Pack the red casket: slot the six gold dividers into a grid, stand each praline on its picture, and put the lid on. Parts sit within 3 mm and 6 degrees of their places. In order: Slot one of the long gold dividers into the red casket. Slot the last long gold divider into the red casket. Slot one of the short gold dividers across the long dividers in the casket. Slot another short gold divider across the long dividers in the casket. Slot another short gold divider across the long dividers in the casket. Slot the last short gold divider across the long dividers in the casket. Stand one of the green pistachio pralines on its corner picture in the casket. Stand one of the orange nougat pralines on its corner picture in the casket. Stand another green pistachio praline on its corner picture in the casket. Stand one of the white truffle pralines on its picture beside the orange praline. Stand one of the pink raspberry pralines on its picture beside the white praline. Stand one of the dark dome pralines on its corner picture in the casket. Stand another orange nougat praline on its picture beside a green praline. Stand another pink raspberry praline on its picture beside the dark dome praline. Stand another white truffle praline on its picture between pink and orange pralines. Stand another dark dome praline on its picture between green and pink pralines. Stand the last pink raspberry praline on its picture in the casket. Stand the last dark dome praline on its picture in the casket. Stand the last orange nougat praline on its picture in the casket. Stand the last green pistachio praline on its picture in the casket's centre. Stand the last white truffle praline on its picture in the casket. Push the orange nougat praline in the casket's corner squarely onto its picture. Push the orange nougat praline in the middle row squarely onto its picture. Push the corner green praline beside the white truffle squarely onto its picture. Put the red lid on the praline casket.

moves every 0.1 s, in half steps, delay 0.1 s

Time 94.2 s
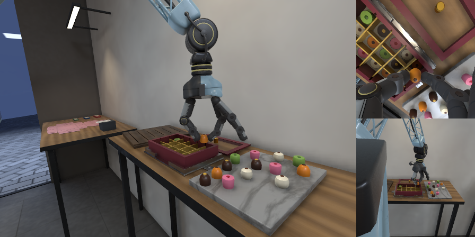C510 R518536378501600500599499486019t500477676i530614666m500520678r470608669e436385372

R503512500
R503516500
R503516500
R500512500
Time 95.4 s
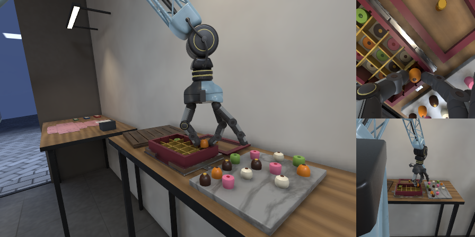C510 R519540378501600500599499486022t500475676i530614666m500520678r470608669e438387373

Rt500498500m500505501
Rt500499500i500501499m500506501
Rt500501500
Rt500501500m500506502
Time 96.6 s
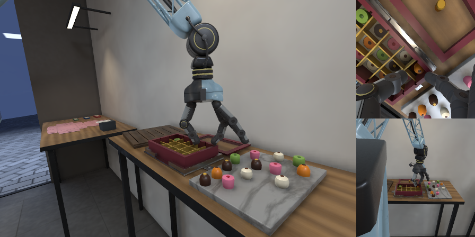C510 R519539378501600500599499486036t500472676i530614666m500531679r470612666e438386372

R562488444499500494500i500510492m500495499r500507494
R566498442499500492500m500494499
R557504448499500492500i500504496r500503497
R543512460r500503497
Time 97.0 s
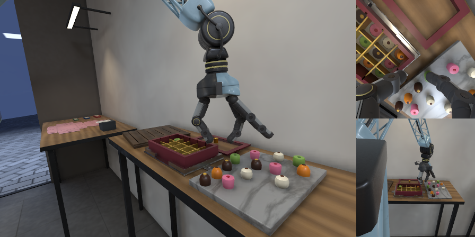C510 R530536368504600500599496486036t500470676i530623659m500529679r470620661e441388368

R530518473498500496500i500501499r500503497
R519520484500500497500i500505496r500503497
R508512493i500505496r500503497
Rr500503497
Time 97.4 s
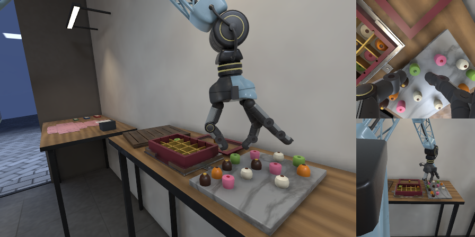C510 R537539362506600499599493486035t500470676i530622659m500528678r470619662e446392365

Rr500503497
Rr500503497
R500500500
Rr500505496
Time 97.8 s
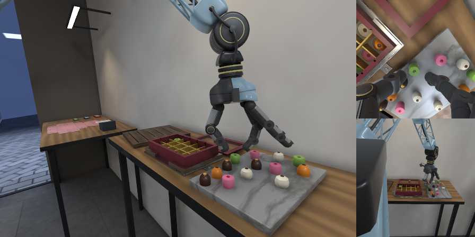C510 R537540362507600499599493486035t500470676i530624658m500528678r470616664e446393365

R499506502
R498514503
R498522503r500505496
R500524500r500505496
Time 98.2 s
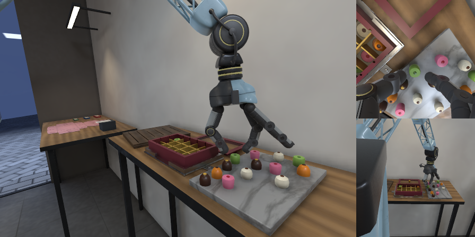C510 R537542362507600499599493486035t500470676i530624658m500528678r470621661e447393365

R500520500
R500514500t500502500i500501499m500497500
R500510500t500505500m500494500
R498506499
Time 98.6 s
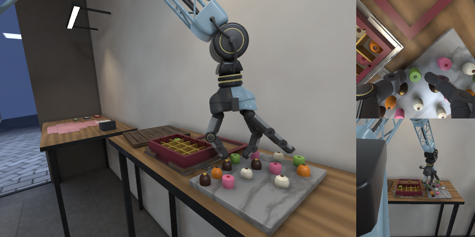C510 R537545362507600499599493486033t500471676i530623658m500527678r470623659e448395365

Rt500505500m500494500
Rt500505500m500494500
Rt500505500m500494500
Rt500501499m500496498r500501499
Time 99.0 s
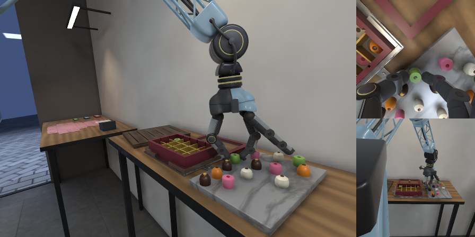C510 R537546362507600499599493486022t500476676i530623659m500521679r470623659e449396365

Rt500503499i500498501m500493497r500498502
Ri500495504r500495504
Rt500506499i500495504m500493498r500494505
R500498500i500498502m500494498
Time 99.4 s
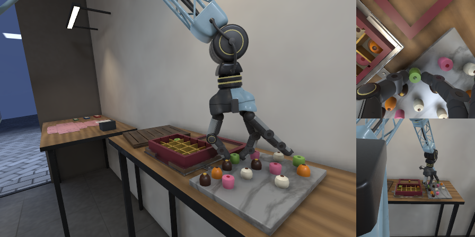C510 R537546362507600499599493486021t500476676i530616664m500520678r470618663e449396365

R500492500
R500484500t500504498i500501499
R500474500
R496466502500502500500
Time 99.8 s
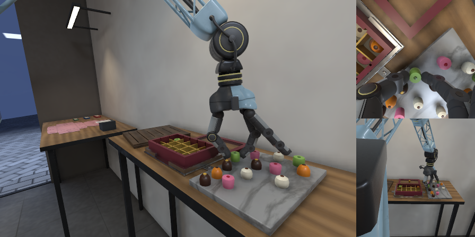C510 R537544362507600499599493486020t500477676i530615665m500520678r470615665e448395365

R490456503500506500500t500504499i500498501
R475460504500518500500
R457474507500538500500i500497502
R443490509499560502500i500496502
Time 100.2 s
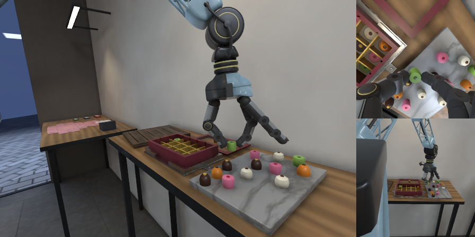C510 R533536362507600499597493477020t500476676i530613667m500520678r470615665e443390366

R440498513499578502500
R442500511500588500500
R442500511500590500500
R443500509499590502500
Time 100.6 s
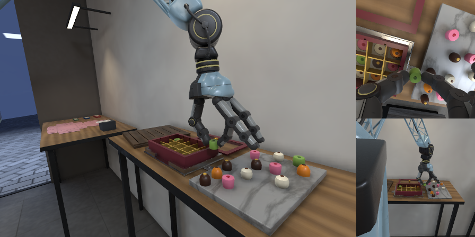C510 R521536365506600496571493429020t500476676i530609669m500520678r470615665e436385376

R448500509499590502500
R456500509499588502500
R460500507499584502500
R465500506499568502500
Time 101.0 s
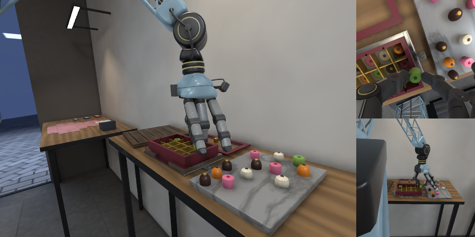C510 R511535366502600493515493401020t500476676i530609668m500520678r470615665e430385388

R469502504499546502500
R476502502500524500500
R480502503
R483502502
